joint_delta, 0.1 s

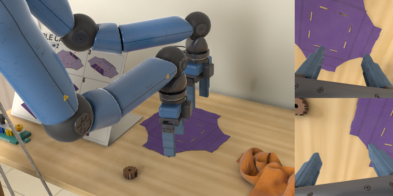R joints -31 15 81 0 -96 66, 465 10 71, 0 -1 -100, 57 82 -1, 94. L joints -6 29 63 1 -93 -47, 599 158 92, -2 -2 -100, 80 60 -3, 75. Torso joints 742. Base. Camera 131 -884 710, 25 84 -47, 94 -32 -7

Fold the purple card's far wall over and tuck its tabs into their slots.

R473529449501525612481 L509551401499547474500 B500500500
